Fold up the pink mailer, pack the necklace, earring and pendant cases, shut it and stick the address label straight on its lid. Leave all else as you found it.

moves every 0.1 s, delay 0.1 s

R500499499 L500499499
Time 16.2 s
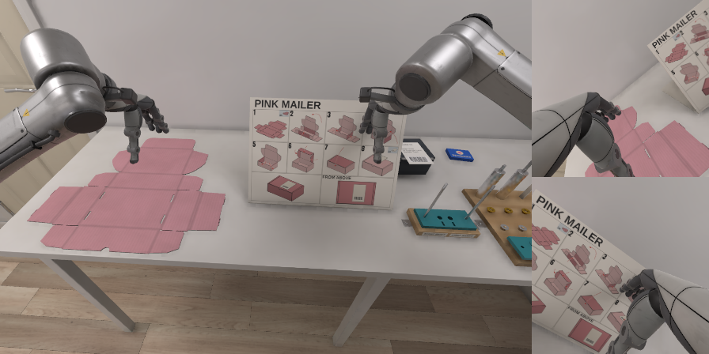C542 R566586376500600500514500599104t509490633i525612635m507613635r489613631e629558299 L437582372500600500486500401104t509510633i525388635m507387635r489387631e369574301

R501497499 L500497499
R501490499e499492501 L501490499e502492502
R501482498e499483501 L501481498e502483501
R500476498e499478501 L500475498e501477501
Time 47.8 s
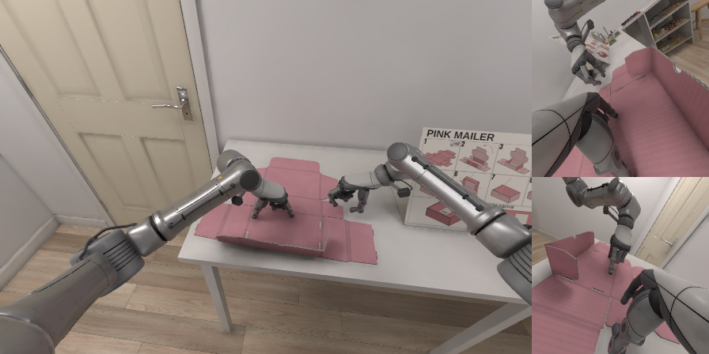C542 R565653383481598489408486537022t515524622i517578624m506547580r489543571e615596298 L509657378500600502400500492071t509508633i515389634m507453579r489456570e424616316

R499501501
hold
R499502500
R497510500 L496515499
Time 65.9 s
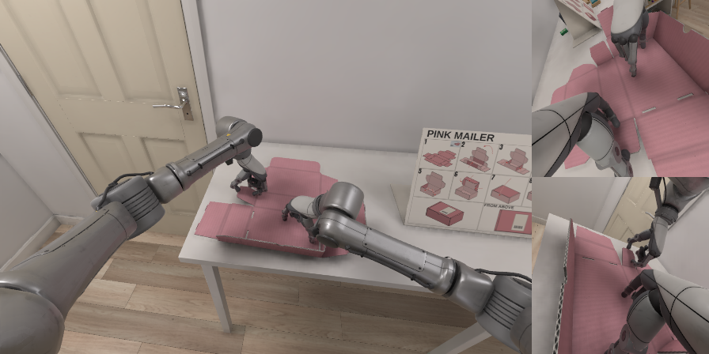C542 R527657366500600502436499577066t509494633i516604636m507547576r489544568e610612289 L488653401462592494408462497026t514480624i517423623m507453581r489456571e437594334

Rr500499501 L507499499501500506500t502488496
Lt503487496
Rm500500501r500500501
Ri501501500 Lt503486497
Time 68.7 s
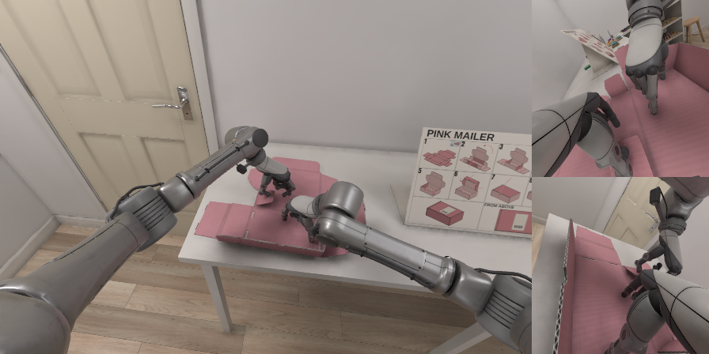C542 R526657366500600501436499577065t509494633i516604636m507547573r489545565e609612289 L513654397500600492400500499022t515476622i517423623m507453581r489456571e442600331

Rt501509501i501495501r500500501 Lt500498499
Rt501508501i501496501m500500499r500500499 L495494503502501500500t500499500i500501500
Rt501507501i501497501m500500499 L487485507505503500500t500495499i500505499m500500498r500500499
Rt500506501i500498500 L479482509504503500500t501489498i502511497m500500496r500500497
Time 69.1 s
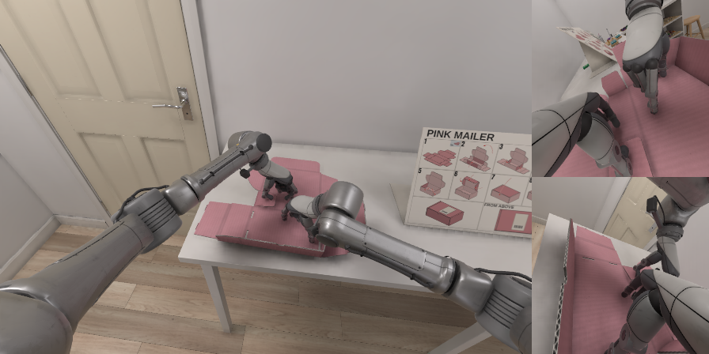C542 R526657366500600501436499577066t509494633i516604636m507547574r489545566e609612289 L514656397500600493400500500021t516475622i517423623m507453581r489456571e443601330

Rt500505501i500499500m500500501r500500501 L475485507t501483496i503517494
Rt500504501m500500502r500500502 L469491507501500500500t501489498i502511497m500500497r500500497
Rm500500503r500499503 L463498508503500500500t500491498i501508498m500500497r500500497
Ri500500501m500500503 L471501506t500492499i501506500m500500497r500500497
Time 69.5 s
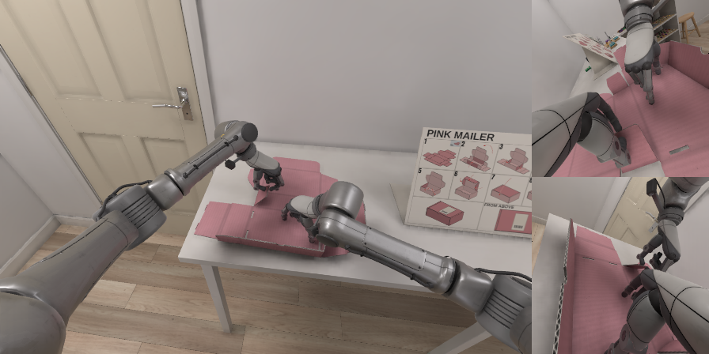C542 R526657366500600501436499577066t509494633i516604635m507547574r489545566e609612289 L501649401500600498400500502000t518460619i520438619m507453576r489456568e431599330

Rr500499502 L488501503501500500500t500492499i501507499m500500497r500499497
Ri501501500m500500502 Lt500492498i501508498m500500497r500499497
Rt500505501i501500500 Lt500491498i501509497
Rt500509502i501495501m500500499r500501499 Lt500489497i501510496m500499498r500499498
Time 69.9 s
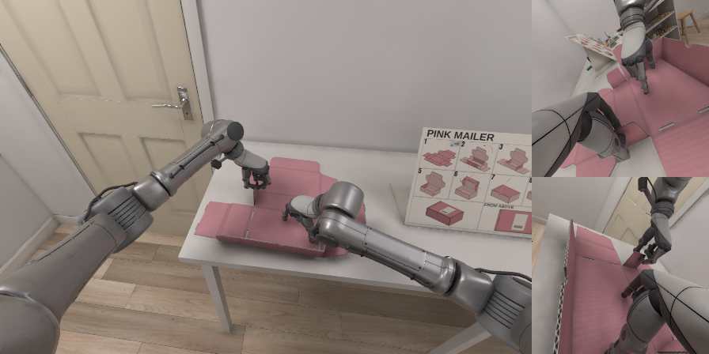C542 R527657366500600501436499577065t509494633i515604636m507547577r489543568e610612289 L495649402500600501400500502000t519456619i520441620m507453572r489455564e429599330

Rt501508502i501496501m500500497r500501497 Lt501488496i502511495
Lt501486495i503512494m500499499
Rt501510501i501494501m500500497r500501497 Lt501485494i503514493
Rt501514501i501490501m500500497r500501497 Lt501485494i501515492m500500499r500500499
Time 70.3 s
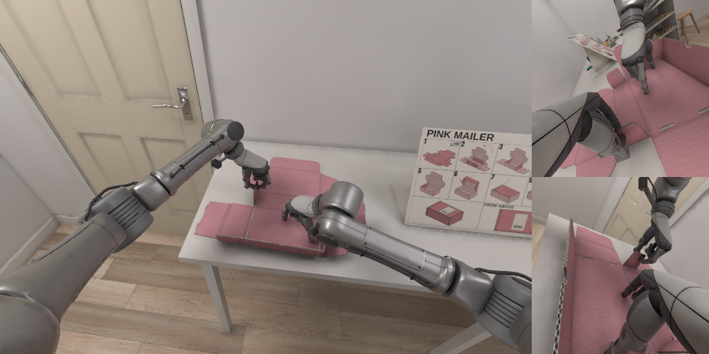C542 R527657366500600501436499577065t509494634i516604636m507547575r489544566e609612290 L495649402500600501400500502000t519455620i522442621m507452570r489454562e430599330

Rt501515501m500500497 Lt501485493
Rt501512502i501492501m500500497r500501497 Lt502483492i503517490m500500499
Rt501509502i501495501m500500497 L499501498t502482492r500499499
Rt500507502i500496501m500501499r500500499 L498498494t502482492i504518489m500499499
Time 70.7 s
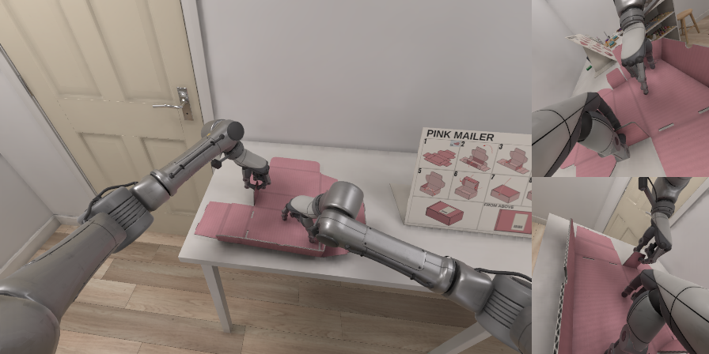C542 R527657366500600501436499577066t509494633i516604636m507547571r489546562e609612290 L495649402500600501400500502000t519456621i520442622m507452569r489454561e429599330

Rt500506501i500498500m500500501r500499502 L498495490t502482491
Ri500499500m500500503r500499503 L497495486t502482491m500500499
Rt500505501m500499504r500499504 L496498482t502482491
Ri500500501m500500504r500499503 L496502480t502482491
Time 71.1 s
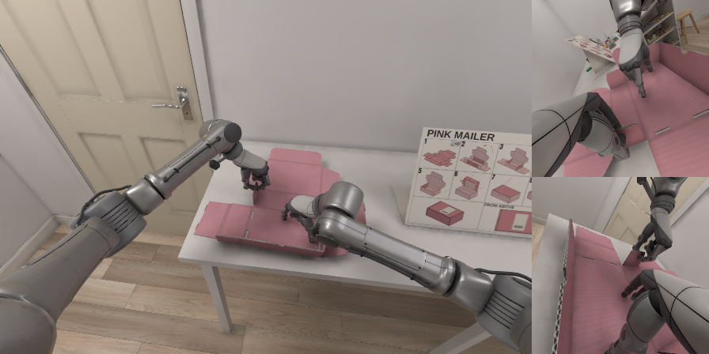C542 R526657366500600501436499577066t509493633i516604635m507548572r489545564e609612289 L494646397500600501400500502000t519456621i520441622m507451568r489453561e423602326

Rm500500503r500499503 L496506479499499500500t502482491
Rt500504501m500500503 L496510478500499500500t502482491
Rt500506501i500499500r500500502 L497512478501498500500t502482492
Rt501510502i501494501m500500499r500500499 L498514479502497500500t502482492r500500499
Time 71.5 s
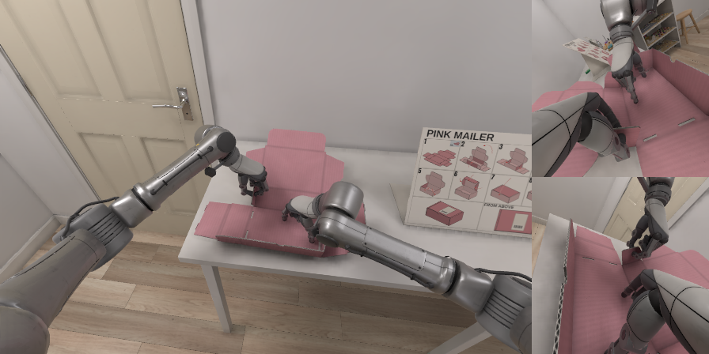C542 R527657366500600501436499577065t509494633i516604636m507547576r489544567e609612290 L493646389501600503400501501000t519456620i520441622m507452568r489453561e416607321

Rt501512502i501491501m500500497r500500497 L499516481503497500500t502482492
Rt501512502i501492501 L500518482503496500500t502482492
Rt501512501m500500497r500501497 L500520484502496500500t502481491m500500501
Rt501511501i501493501m500500497r500501497 L500523488502497500500t502481491
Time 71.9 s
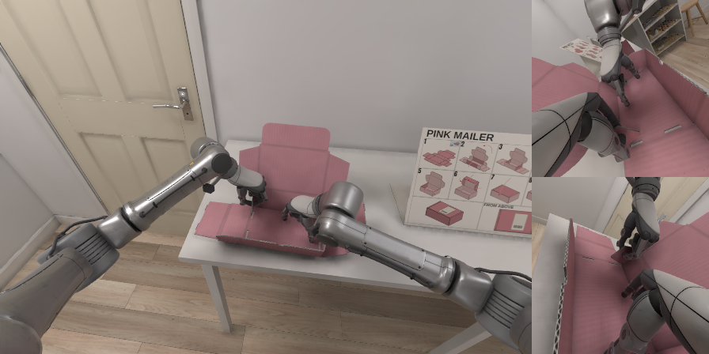C542 R527657367500600501436499577065t509494634i516604636m507547574r489544565e609612290 L493650382501600510400501496000t519457621i520443622m507451565r489453560e411613314

Rt500509501i500494501m500500497 L500521493500498500500t502480490
Rt500507501i500495501m500501498r500501498 Lt502479490i503515490
Rt500505501i500496501m500501500r500500501 Lt502479489
Ri500497501m500500502r500500502 Lt502479489
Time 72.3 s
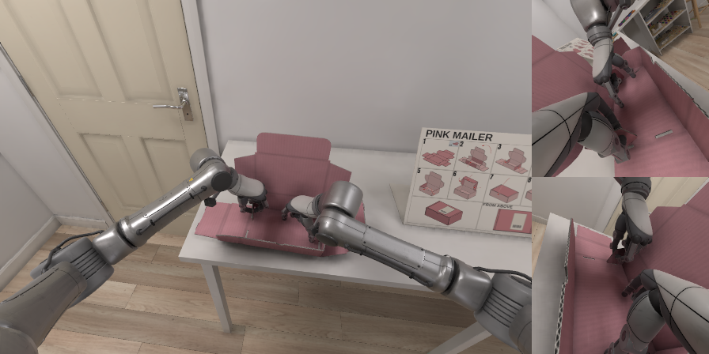C542 R527657367500600501436499577065t510495633i516605635m507547571r489545562e609612291 L494652380501599514400502494000t518458622i520444621m507451563r489453560e410616312

Rt500503501i501498501m500499503r500499504 L497515502t502479489
Ri501499500m500499504r500499504 L498515501t502479489
R502520498m500500504 L499516500t502479489
R502510498m500500503r500500502 L499516498t502479489
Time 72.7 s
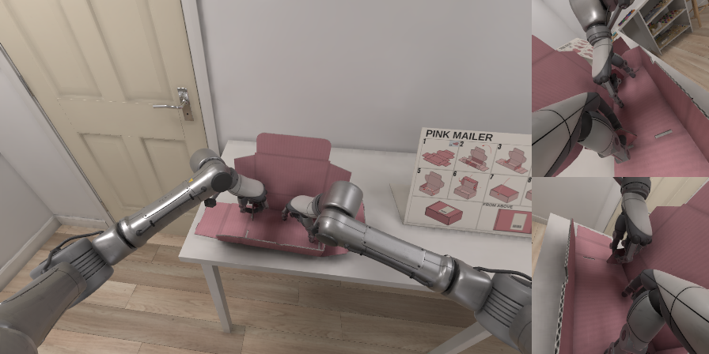C542 R527657367500600501436499577065t510495633i516605636m507547574r489544566e609612291 L494652380501599514400502494000t518458622i521445621m508451563r489453560e410616312

R502496498t500502500m500500505r500499505 L499516498t502479489
R503475498500498501500t501504500i501494501 L499515499t502478489
R506454498500493501500t501506500i500492500 Lt502478490
R511450495501487501500t502509500i500490499 Lt502478490
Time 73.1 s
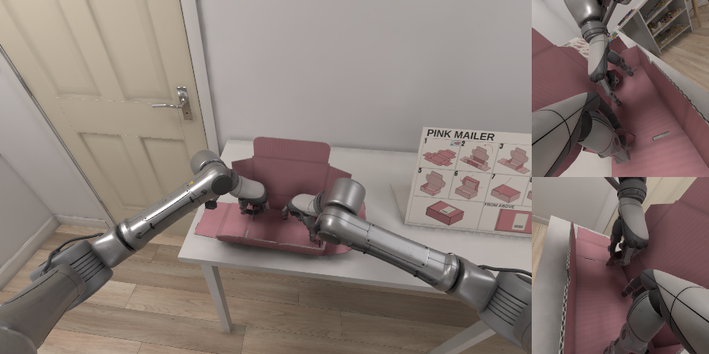C542 R527652365500600500435500576061t510498634i516604636m507547579r489543571e611609290 L494652378501599514400501494000t518459622i521445621m508451562r489453560e410616310

R515455494501481503500t502510497i500490496 Lt502478490
R520461493502475504500t503511493i500490492 Lt502478489
R525465492503471505500t503511490i500490490 Lt502478489
R533471492503475508500t502510491i500490492 Lt502478489
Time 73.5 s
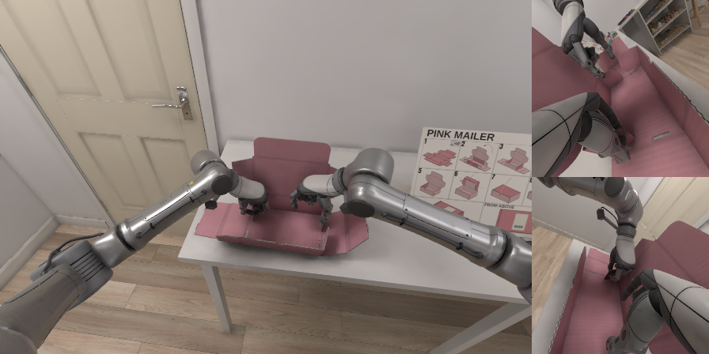C542 R534633362497600503417496556042t512511631i517590631m507547580r489543572e623594292 L494653378500599514400501494000t518459622i521445621m508451562r489453560e410616310

R541478491503484511500t502509495i500495496 Lt502478489
R548486490504492513500t501503498i500496499 Lt502478489
R552491490504497514500t500499500i500496500 Lt502478489
R553500490505499519500t500498500 Lt502478489
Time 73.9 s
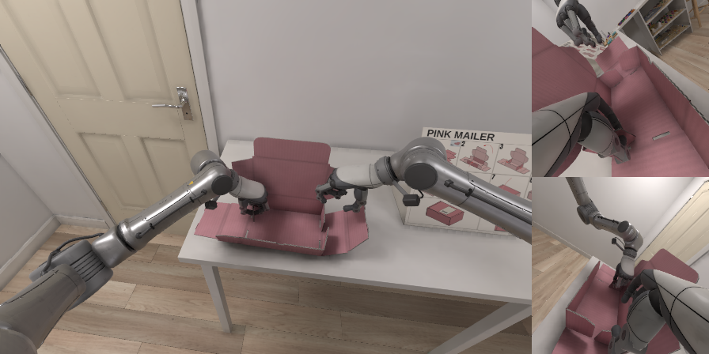C542 R553623358478597508408477531026t515521622i517580624m507547580r489543572e640584276 L494653378500599514400501493000t518459622i521445621m508451562r489453560e410616310

R552511491508500526500t500500499 Lt502478489
R549521492508500526500t500503500 Lt502478489
R545530492507500522500t501504500 Lt502478489
R535539494505500515500t500504499i501495498r500500499 Lt502478489
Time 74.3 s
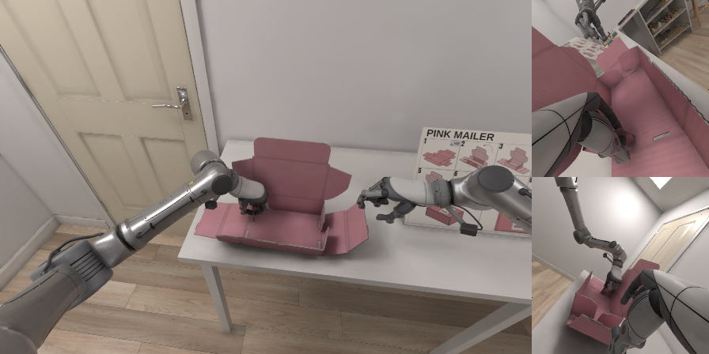C542 R572626355450585517420447527026t515521622i517577624m507547580r489543572e643594260 L494653378500599514400501493000t518459622i521445621m508451562r489453560e409616310

R525546496502500509500t500501500i500501500 Lt502478489
R514534498501499505500t500501500i500501500 Lt502478489
R504514499 Lt502478489
Lt502478489
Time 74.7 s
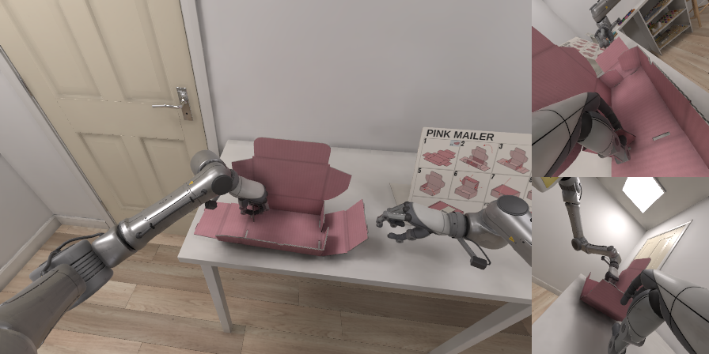C542 R583642353436574522430433524023t515523622i517577623m507547580r489543571e637608254 L494653378500599514400501493000t518459622i521445621m508451562r489453560e409616310

Lt502478489
Rr500500501 Lt502478489
Lt502478489
Lt502478489
R499500501 Lt502478489
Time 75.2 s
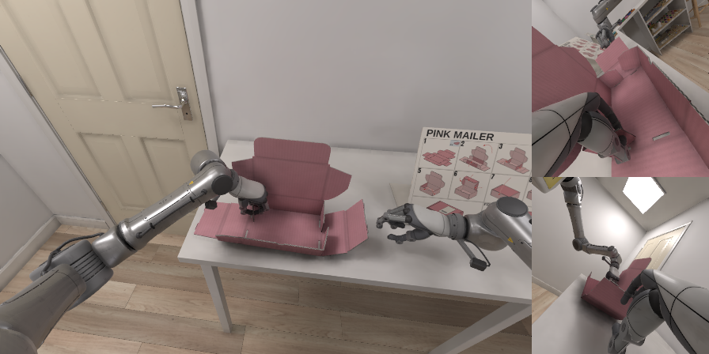C542 R583643353436574522430433524022t515524622i517577623m507547580r489543572e637608254 L494653378500599514400501493000t518459622i521445621m508451562r489453560e410616310

Lt502478489
R498500501 Lt502478489
Lt502478489
Lt502478489
R496504502e499499503 Lt502478489
R486517506 Lt502478489
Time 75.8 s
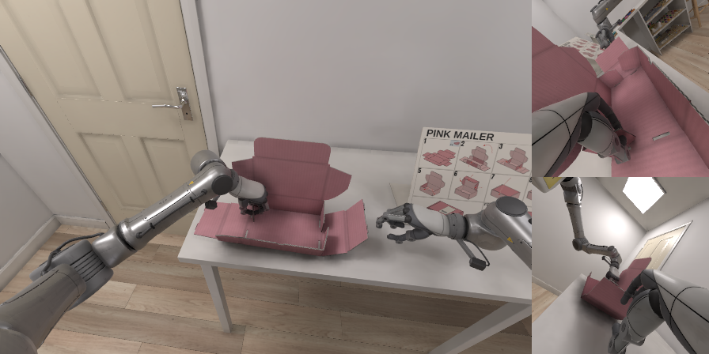C542 R583643353437574522430433524022t515524622i517577623m507547580r489543572e636608255 L494653378500599514400501493000t518459622i521445621m508451562r489453560e410616310

R475524509 Lt502478489
R466517508 Lt502478489
R462504507 Lt502478489
R462493507e494502509 Lt502478489
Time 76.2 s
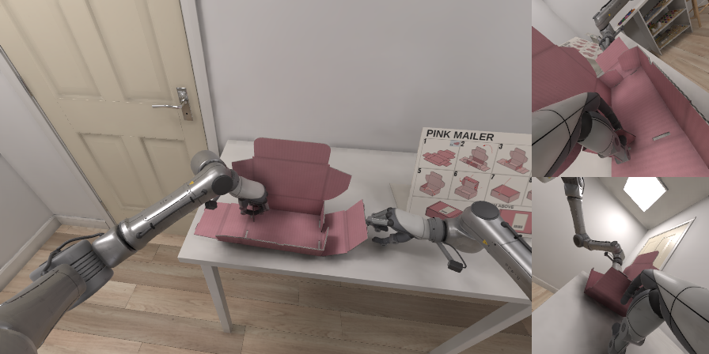C542 R572651356436574521430433524022t515524622i517577623m507547580r489543572e630614259 L494653378500599514400501493000t518459622i521445621m508451562r489453560e410616310

R464486507500500499500e498497511 Lt502478489
R465484506499500498500e500494512 Lt502478489
R466484506498500495500i500501500 Lt502478489
R467485506497500490500 Lt502478489
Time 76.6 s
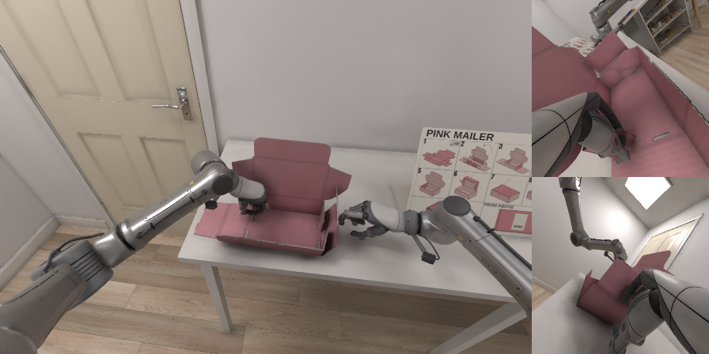C542 R558646359437575521429434524022t515524622i517577623m507547580r489543572e630612263 L494653378500599514400501493000t518459622i521445621m508451562r489453560e410616310

R468488505496500486500 Lt502478489
R472493505495500483500i499503501 Lt502478489
R476499504495500483500i499504502 Lt502478489
R480506504496500486500i498509505 Lt502478489
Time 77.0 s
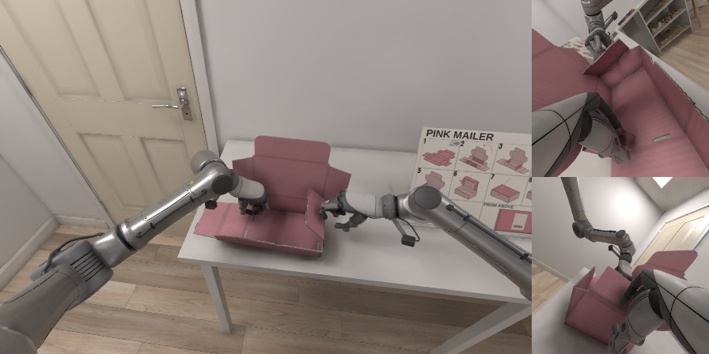C542 R546641361453587515417451527019t515524622i518571620m507547580r489543572e632602273 L494653378500599514400501493000t518459622i521445621m508451562r489453560e409616310

R485513503497500489500i498512506 Lt502478489
R493518501497500492500i497517508 Lt502478489
R498522499t500502500i496520510 Lt502478489
R501524500i495522512 Lt502478489
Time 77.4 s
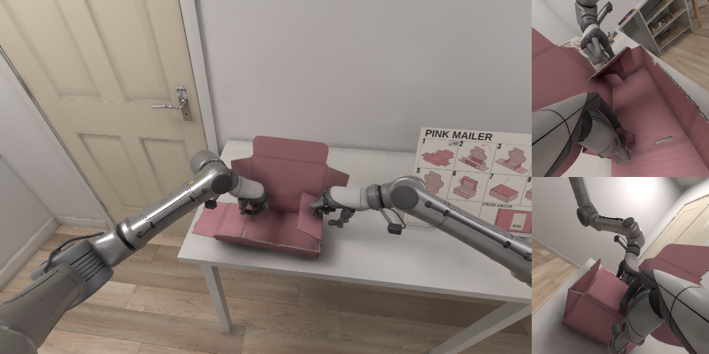C542 R542641362466593512411464529016t515524622i520565616m507547580r489543572e631596281 L493653379500599513400501493000t518459622i521445621m507451563r489453560e409616311

R501525501498500496500t500502500i497512510 Lt502478489
R498527502497501493500t500502500i498508508r500500499 Lt502478489
R495529503496501490500t500507499i499501506m500500498r500501497e493500510 Lt502478489
R494531503495500489500t501514496i500495504m500500496r500500497 Lt502478489
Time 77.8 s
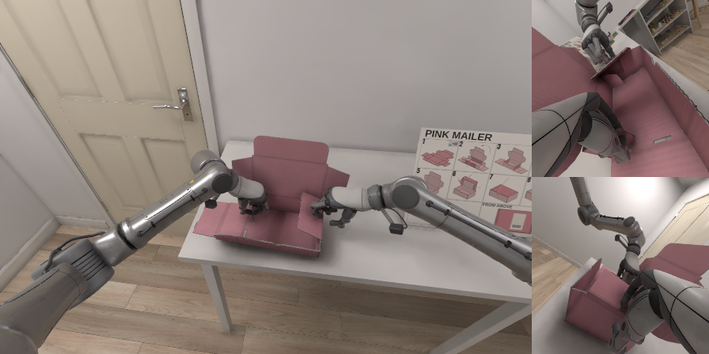C542 R544642363468594512411466529015t516526622i519568616m507547580r489543572e632596282 L494653380500599513400501493000t518459622i521445621m507451563r489453560e410616312

R494533502495500489500t501514496r500500497 Lt502478489
R496534500495500489500t501516495i500495507m500500497r500500497 Lt502478489
R500502503500500500500t500512497i500496506m500500498 L500502503500500500500t502478489
Rt500507498i499499506m500500499r500500499 Lt502478489
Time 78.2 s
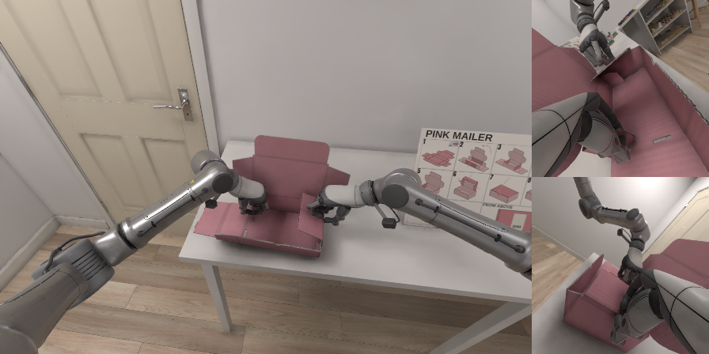C542 R542642364476597510408474530001t518536620i521560611m507547576r489543568e630593286 L494653380500599513400501493000t518459622i521445621m507451563r489453560e411616312

Rt499496501i498508507m500500502r500500503 Lt502478489
Rt498488504i497516509m500500505r500500505 Lt502479489
Rt497487504i496518510m500500505 Lt502478489
Rt499492502i496520510m500500502 Lt502478489
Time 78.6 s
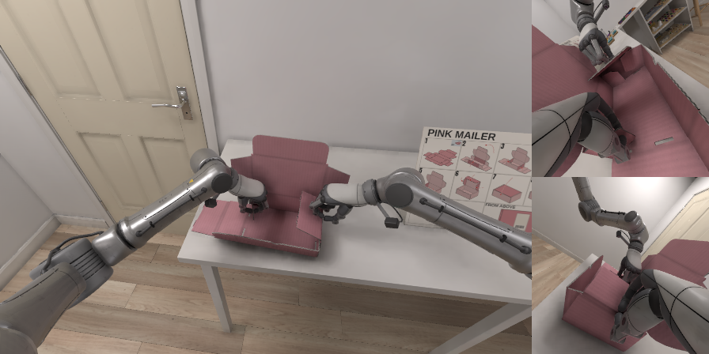C542 R542641362473596510409471530000t518536620i521557615m507547577r489544569e631593282 L493652379500599514400501493000t518459622i521445621m507451564r489453560e410616310

R498506500499500499500i496521509m500500501 Lt503478489
R497506500i496523509 Lt503478489
Ri495524508 Lt503478489
Ri495524508 Lt503478489
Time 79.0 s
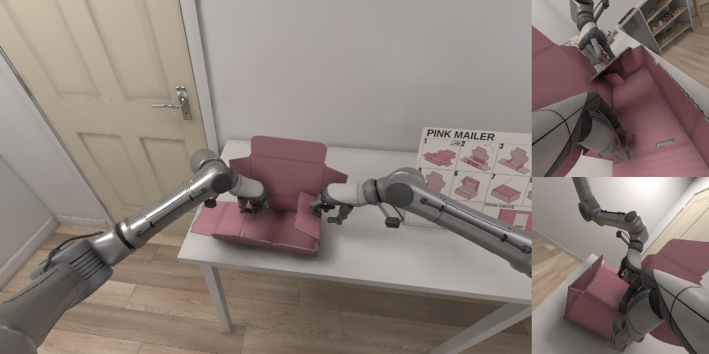C542 R543641362473596510409471530011t516529622i519564619m507547580r489544571e631592283 L493653379500599514400501493000t518459622i521444621m507451565r489453560e409616310

Ri495525508 Lt502478489i503515490
Ri495525508 Lt502478489
Ri495525508 Lt502478489
Lt502478489
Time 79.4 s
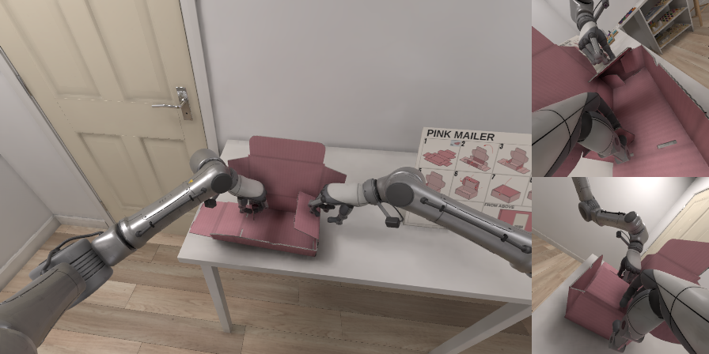C542 R543640362473596510409471530013t516529622i518569621m507547580r489544571e631592283 L493653379500599514400501493000t518459622i520444621m507451566r489453560e409616310

Ri495524507 Lt502478489
Lt502478489
Lt502478489
Lt502478489
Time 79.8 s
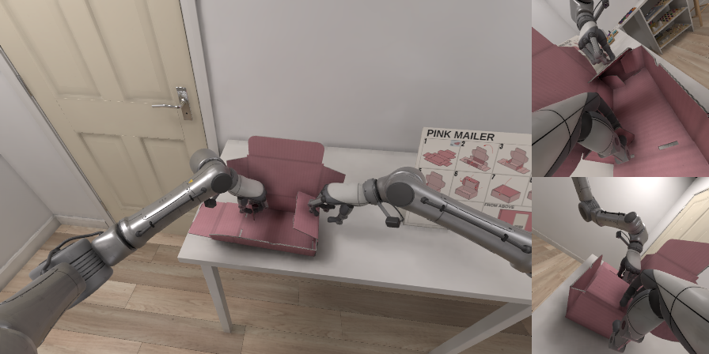C542 R543640363473596510409471530014t516529622i518571622m507547580r489544571e631592283 L493653379500599514400501492000t518459622i520444621m507451566r489453560e409616310

Lt502478489
Lt502478489
Lt502478489
R497507500t500498500i496525506 Lt502478489
R500502498499502500500 Lt502478489
R501499497499503502500t499497500i495526505 Lt502478489
R495502496500501503500i496522502 Lt502478489
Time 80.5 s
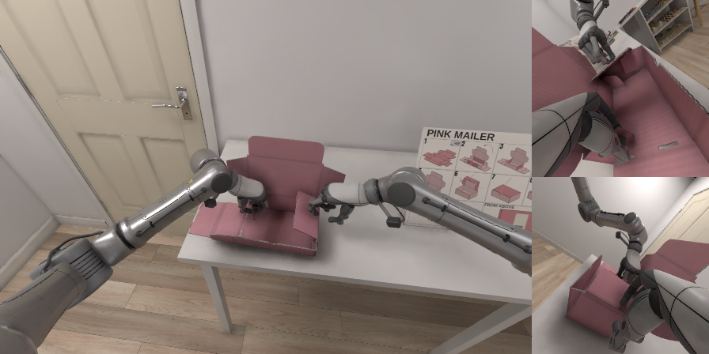C542 R543639362472596510410471531019t516527622i517578624m507547580r489544571e632592282 L493652379500599514400501492000t518459622i520444621m507451566r489453560e410616310

R489505496501500503500t500498500i498513500 Lt501485494i502511494m500500501
R485507496501500503500i499505500 L501500499t500496499i500503499
R486507497501500503500i500498500 L500498500t500501500i500499500
R491507497500500501500i500494500
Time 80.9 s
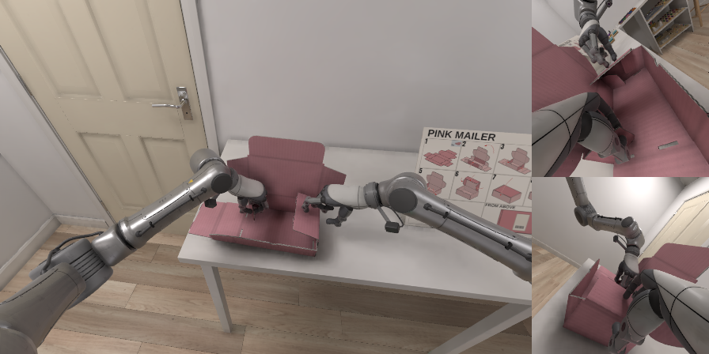C542 R540639361467594512412465531029t516525622i514595626m507547580r489544571e632595280 L493652378500599513400501493000t518459623i520443622m507451566r489453560e410616310

R497506498i501491500 Lt500501499i500499499
Ri501489500 Li500499500
Ri501487500 L500496500t500501499i500498500r500500501
Ri502485499 L500483502t499505500i499494501m500501502r500501502
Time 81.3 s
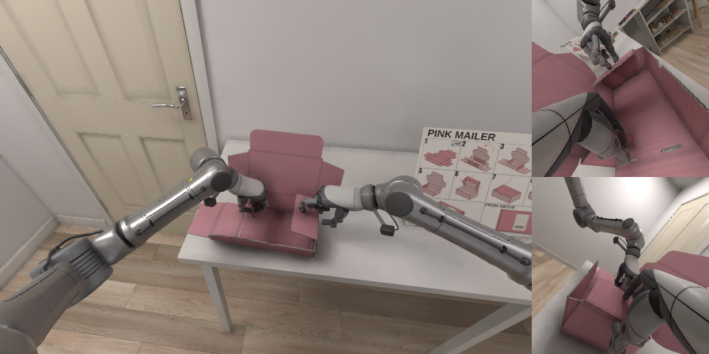C542 R538640361465593513413462532028t515525622i515590625m507547580r489544571e631596279 L494652378500599513400501493000t518462622i520442621m507451566r489453560e410615310

Ri502484499 L500468501t499503500i499496501m500502504r500502504
Ri502484498 L499457496499499500500t499505500i499494501m500502507r500502505
Ri502486498 L498457491499495499500t499506500i499492501m500502508r500501506
Ri502487498 L496474490500485497500t499508500i499489501m500500507r500501506
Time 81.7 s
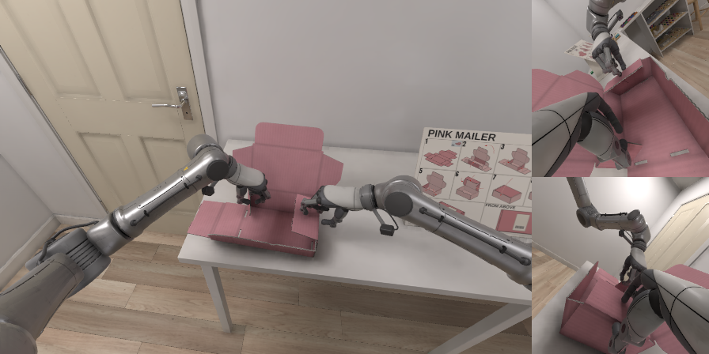C542 R537639360464593513413462531023t515525622i516581624m507547580r489544571e631596279 L494640378500599513400501493005t517465622i519437623m507453571r489455564e408611313

Ri501490498 L495491490500475496500t498510500i498488501m500500506r500501505
L495498490500471496500t498511500i498488500e503525477
Ri500495500 L496499491500471496500t498511503i499488503r500500502
Ri500497500 L496499491500471496500t497512506i499489506
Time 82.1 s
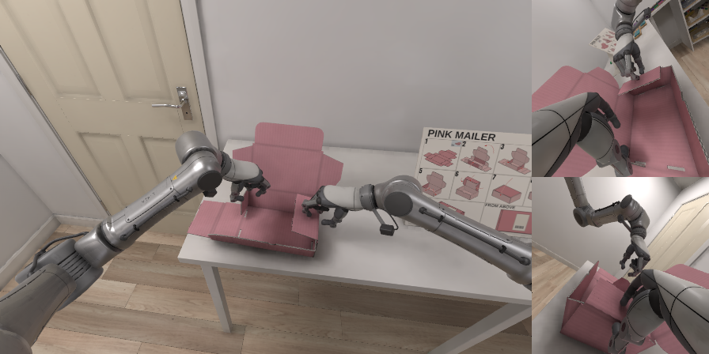C542 R537640360465593513413463531019t515525622i518572622m507547580r489544571e631596280 L491632374501599513410507456025t515478622i517420624m507453579r489457570e407619304

Ri500498501 L496499490500471496500t497512509i500490509
L496498491500471496500t498510508i500495507m500499501
Ri500499501 L496498491500471496500i500495505
Ri500500501 L496499491500471496500
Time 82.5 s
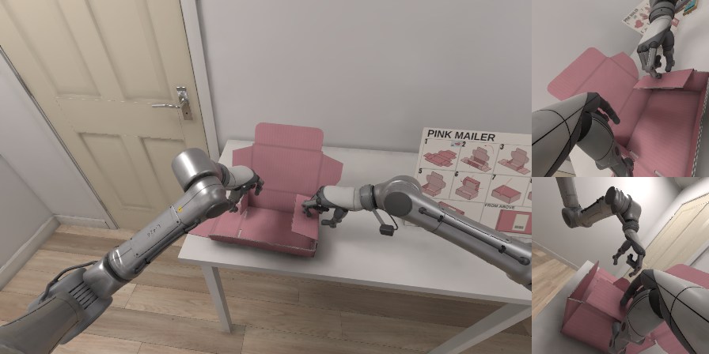C542 R537640361465593513413463531019t515525622i518573622m507547580r489544571e631596280 L490632371503599513434511426044t512491631i516409633m507453580r489456571e412626298

Ri499501502 L496499490500470496500t500501500
L496499490500470497500t500499500
Ri499501502 L497499492500475497500
Ri499502502 L499500495500486499500
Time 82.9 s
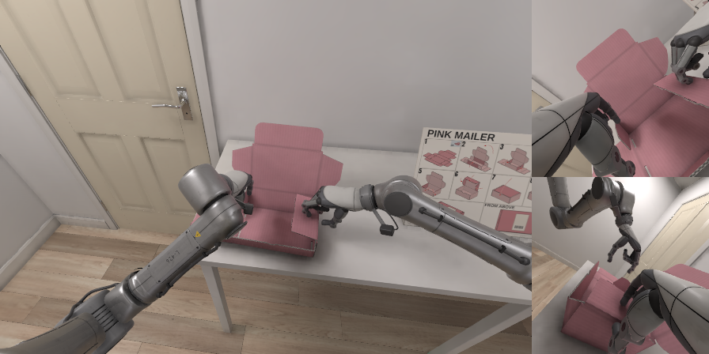C542 R537640361465593513413463531019t515525622i518574623m507547580r489544571e631596280 L487631367503599514474515405048t512493633i516406635m507453580r489456571e422635291

Ri499502502 L499501498
Ri499502502
Ri499503502 L499500500500500500500
hold
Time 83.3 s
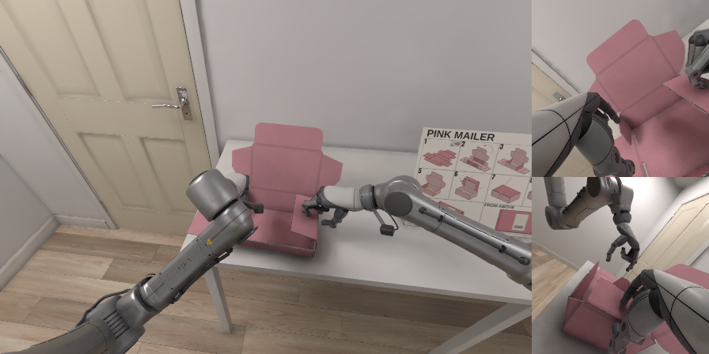C542 R538640361465593513413463531020t515525622i517575623m507547580r489544571e631596280 L487631366503599515486515402046t512492633i516406635m507453580r489456571e426636290

Ri499504502 Lt499508500i501489497m499498507r500500503
Lt496523498i504476493m498480530r499496520
Ri499504503 Lt495537489i507460482m498440540r498465546
Lt496537483i508464481m500417526r497417540
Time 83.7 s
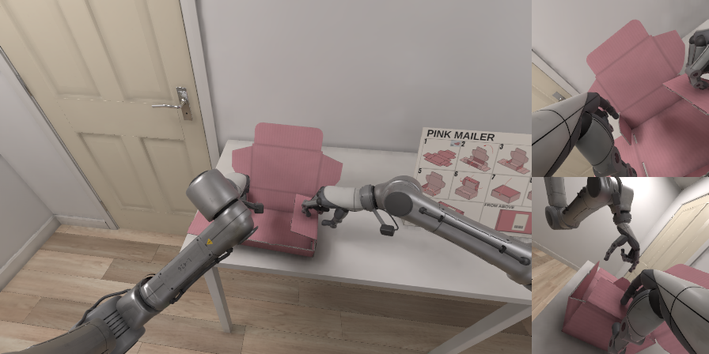C542 R538640360465593513413463531020t515525622i517576623m507547580r489544571e631596280 L487631366503599515486515402075t509507633i518389631m505444601r488456584e426636290

Li505477485m501430504r499412518
Lt499511491i502490492r502440494
Ri499504503 Lt500505495m501483492r503478491
Lr502489493
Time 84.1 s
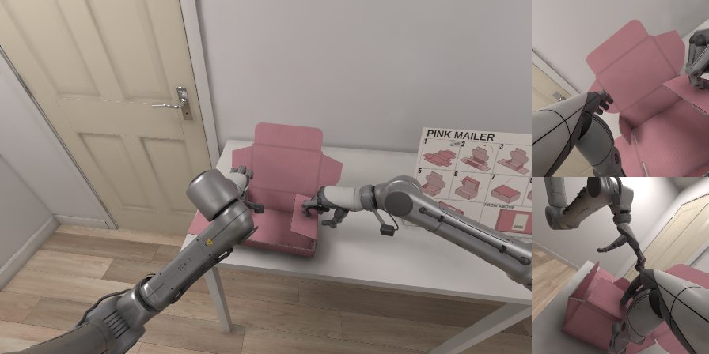C542 R538640360465593513413463531020t515525622i517576623m507547580r489544571e631596280 L487631366503599515486515402104t506538617i525359613m506364616r488366614e426636290

Ri499505502
L499503500
Ri499504502 L498512501498499501500r500498499
L497520502497498501500
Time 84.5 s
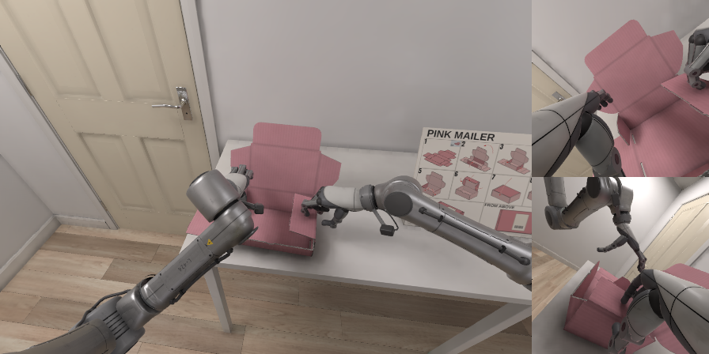C542 R538640360465593513413463531022t515525622i517579624m507547580r489544571e631596280 L487632366503599514486514402104t506539615i524358612m506357612r489357609e426637290

Ri499501502 L497523503
L498522503498499500500
Ri499500501 L498517501
L499513500
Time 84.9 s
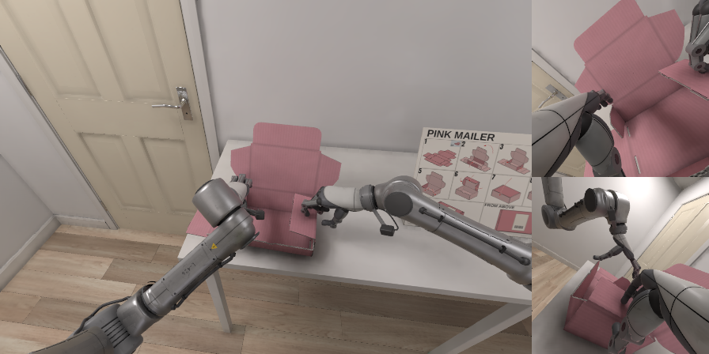C542 R538640361465593513413463531022t515525622i517579624m507547580r489544571e631596280 L486642367501599510488510401104t506539615i524358612m506357612r489357608e426638287

Ri500500501 L499509500
Ri500499501 L499506500
hold
hold
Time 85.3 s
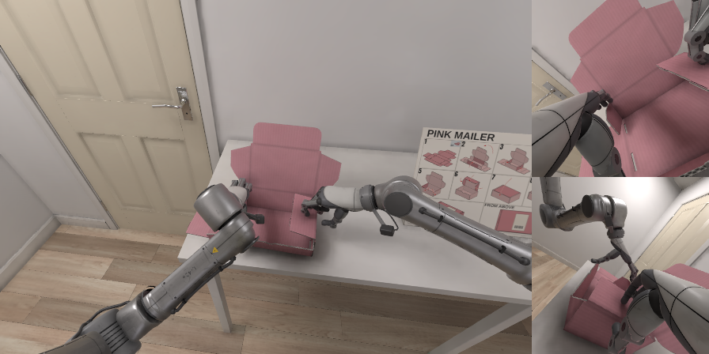C542 R538640361465593513413463531022t515525622i517579624m507547580r489544571e631596280 L486645368501599510488510401104t506539614i524358612m506357612r489357608e426639285

Ri500498501 L500501500
hold
L500501500501500500500
hold
L499500499t500499501i500502503m500503503r500503503
